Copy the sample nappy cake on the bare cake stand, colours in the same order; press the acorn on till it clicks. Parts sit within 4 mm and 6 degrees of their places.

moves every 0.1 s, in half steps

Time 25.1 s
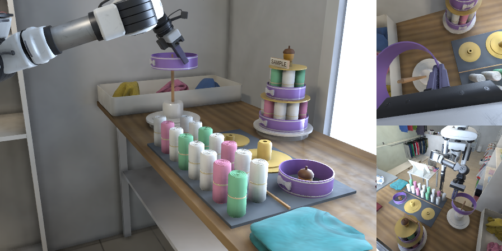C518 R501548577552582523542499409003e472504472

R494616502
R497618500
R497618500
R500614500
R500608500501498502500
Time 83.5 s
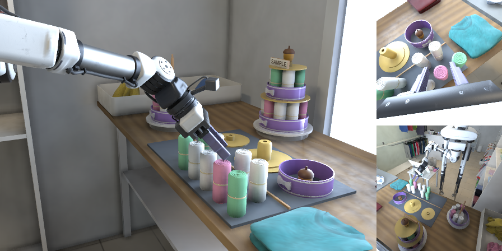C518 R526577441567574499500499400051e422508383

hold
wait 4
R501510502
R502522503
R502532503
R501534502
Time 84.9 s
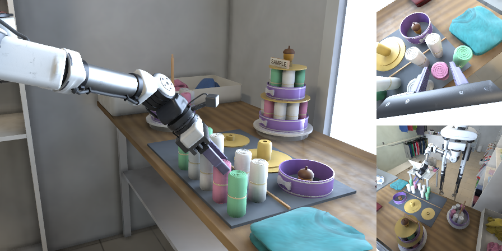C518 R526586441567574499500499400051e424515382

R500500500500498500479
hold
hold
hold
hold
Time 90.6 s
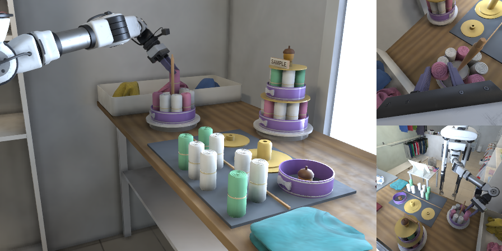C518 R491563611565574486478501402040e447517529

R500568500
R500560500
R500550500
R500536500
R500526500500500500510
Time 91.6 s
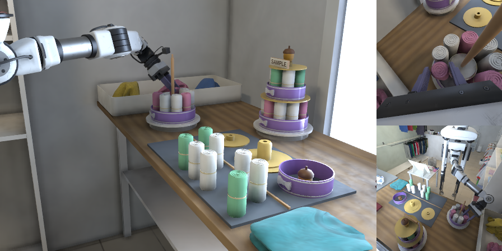C518 R491579611565574486478501402047e447525529

hold
hold
R496480498
R489460495500498500500
R461446483500496500500
R434450469500492500504
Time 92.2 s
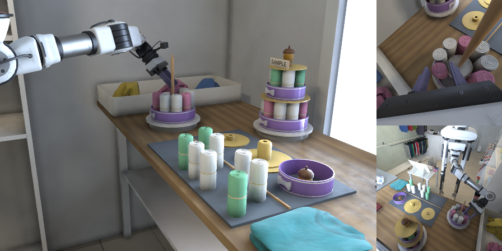C518 R489573611566574487479501402047e449521527

R418468450500488500500
R425490433500486500500
R459506411498486501500
R499510395498486501500
R530512387498486504500
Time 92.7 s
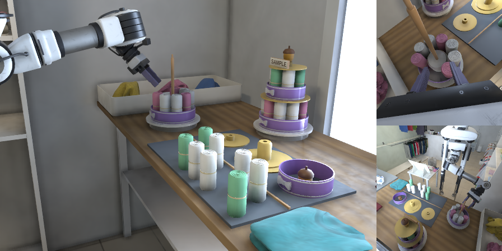C518 R475569592568574495492501400051e462513509

R544510390500488503500
R551508392498488501500
R553508396498488501500
R555508394498488501500
R555508394498488501500
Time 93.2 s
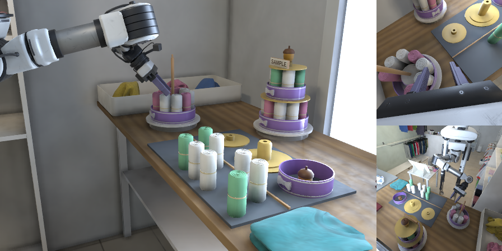C518 R486571567567574502502500400051e473509478

R553508396498488501500
R552508397500488500500
R552508397500488500500
R553508396500488500500
R553506396500488500500
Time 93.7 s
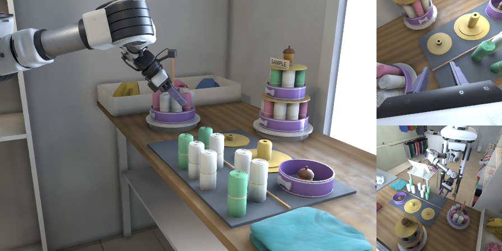C518 R500573540567574509513500401051e472507445

R553506396500488500500
R554508397500488500500
R553508398500488500500
R552508397500488500500e443498400
R552508397500488500500e439494408
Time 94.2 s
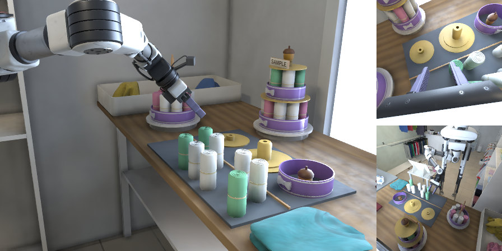C518 R515575511565574516525499403051e460508416

R553506398500488500500
R550506405500488500500
R540506422500490500500
R528504446500494500500
R515502472
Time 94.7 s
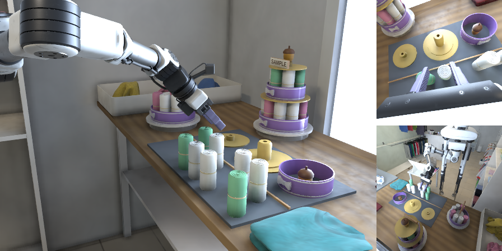C518 R525576491564574522534499406051e447507400

hold
hold
hold
R498510501
R498522501e506512501
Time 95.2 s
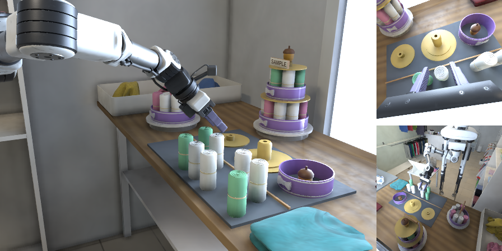C518 R526577488563574522534499406051e447508399

R500532500e508514504
R500536500e507522500
R498534501e507526500
R498528501
R500516500
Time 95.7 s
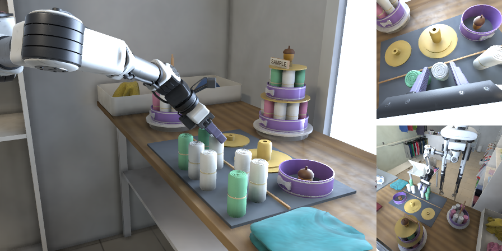C518 R526586488563574522534499406051e448513400

hold
R500500500
R500500500500498500479
hold
hold
hold
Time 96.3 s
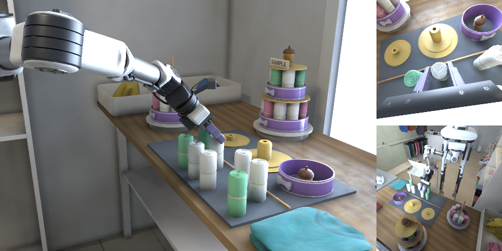C518 R526586488563574522535499406041e448514399

hold
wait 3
R500480500
R500456500
R502424499
R500404500
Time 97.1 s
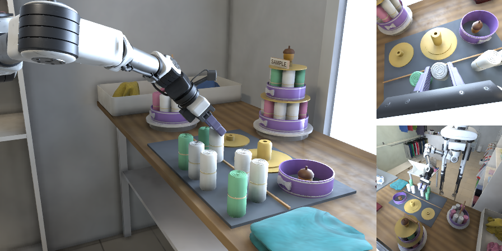C518 R526580488563574523535499406040e447508399

R497392510e481454501
R490392524e494484502
R478410552e515500514
R467432575e531488537
R457458595e544484555
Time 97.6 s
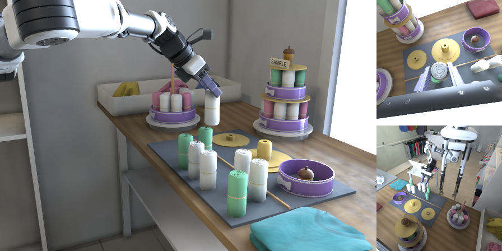C518 R522554498563574523535499406040e447502402

R453474603e558506567
R452488605e561514572
R452494605500500500500
R452496605
R451496606
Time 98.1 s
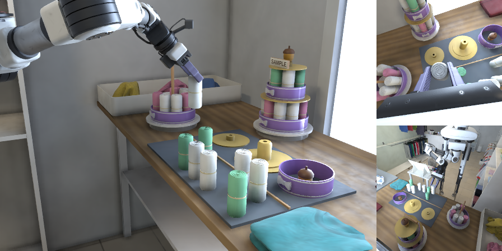C518 R510550524563574522535499406040e461501421

R452496608e548506601
R452494608e547522607
R451494606
R451496606
R452494605
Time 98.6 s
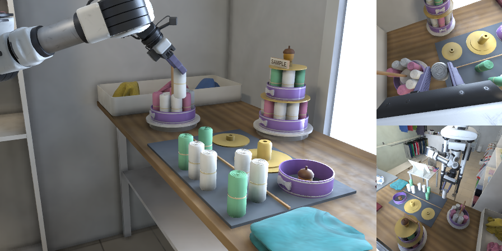C518 R497549552563574523535499406040e471502448

R451494606
R451494606
R451496606
R452496605
R452496605
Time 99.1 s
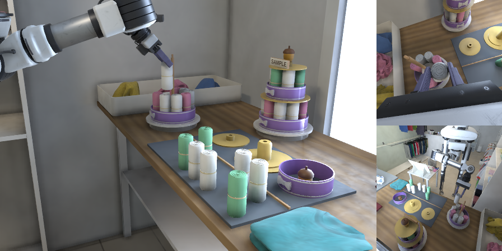C518 R485547579563574523535499406040e471501478

R456494607
R463494610
R487498605502500499500
R510504593
R520520562
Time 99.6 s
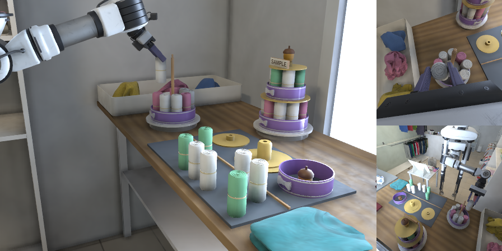C518 R478547606563574522534500406040e462504504

R515532528
R507526507
hold
hold
R500500497
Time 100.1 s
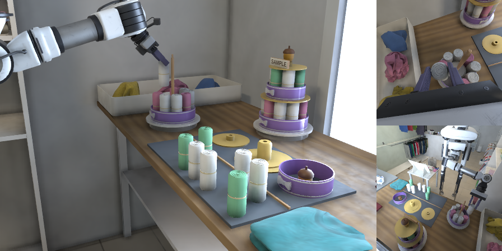C518 R480551609563574523534500406040e462507507

hold
R502506499
R500514500
R500524500
R500530500
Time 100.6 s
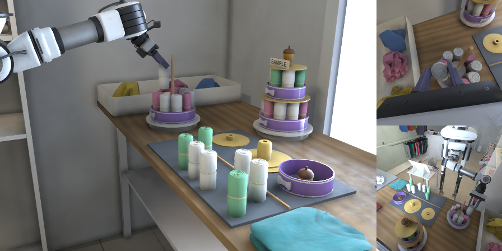C518 R481554609563574523534500406040e462508507

R500542500
R500556500
R500566500
R499570498
R500564500
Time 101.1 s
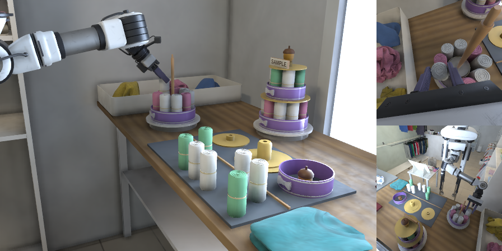C518 R481570609563574523534500406040e463515508

R500554500
R500542500
R499532498
R500520500500500500510
R500508500500500500507
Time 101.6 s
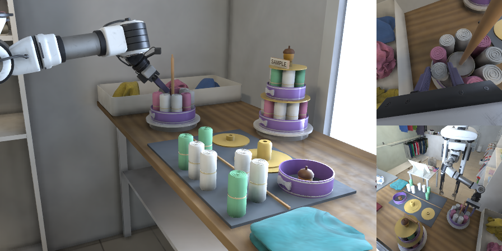C518 R481578609563574523534500406040e464520508

hold
hold
hold
hold
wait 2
R500482497
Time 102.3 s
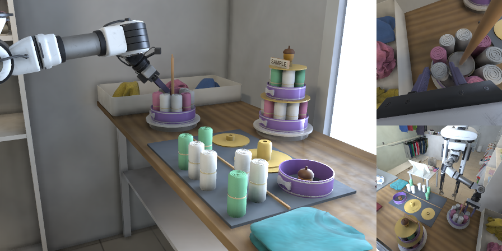C518 R481578609563574523534500406047e464520508

R497462490
R490444465
R483442438500498500504
R485462410
R492488393
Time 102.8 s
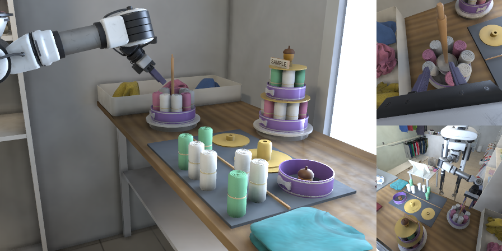C518 R478567595563574524535500406047e468513498

R508502384498498501500
R521504384
R528504384
R530506387e512484383
R533506388498498501500
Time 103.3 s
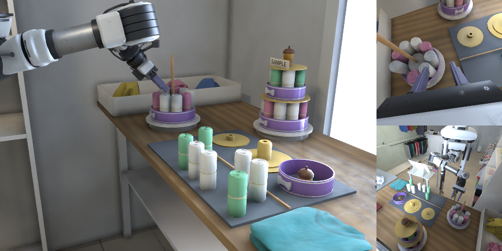C518 R483568569563574525537500407051e474509470

R533504388
R533504388500498500500
R533504388
R533504388500498500500
R534504390e460492379
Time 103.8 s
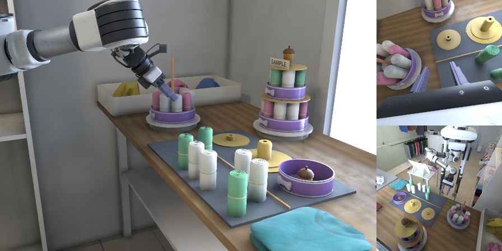C518 R492569537562574526539499408051e470508438

R534504390500498500500
R534504390
R533504388500498500500
R533504391
R533504391498498501500e419494401
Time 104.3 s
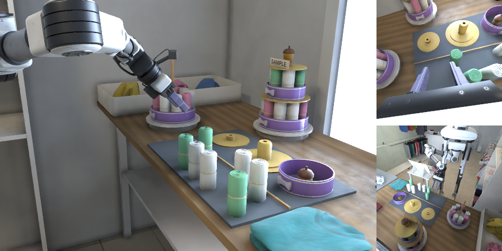C518 R501570509562574526540499408051e454508408

R534504390e416492413
R533506388500498500500e410496419
R534510390e414498431
R534514392500498500500
R530520400
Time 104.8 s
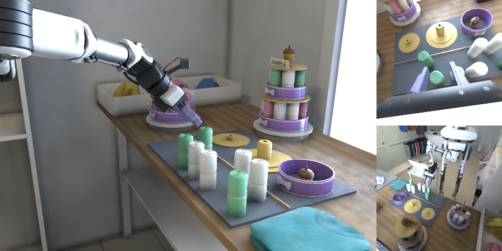C518 R509573481561574527542499409051e433507389

R523524425
R513526453
R508518480
hold
R500502500
hold
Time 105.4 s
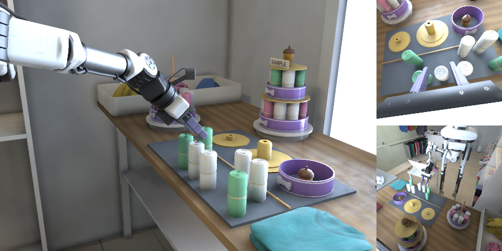C518 R512577472561574527542498409051e426509384

R500502500500498500500
R500510500
R500520500
R498530501e507520500
R498534501e506522498
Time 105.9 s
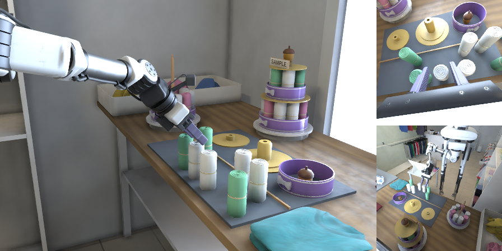C518 R512582472561574528543498410051e427512384

R498534501e505524497
R500528500
R500516500
R500506500
hold
R500500500500500500479
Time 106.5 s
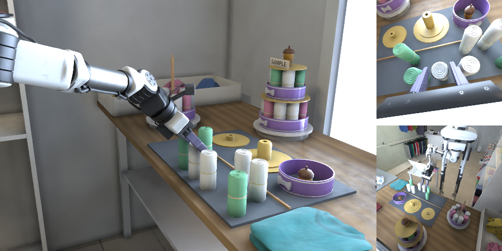C518 R512586472561574528543498410051e428516384

hold
hold
hold
hold
hold
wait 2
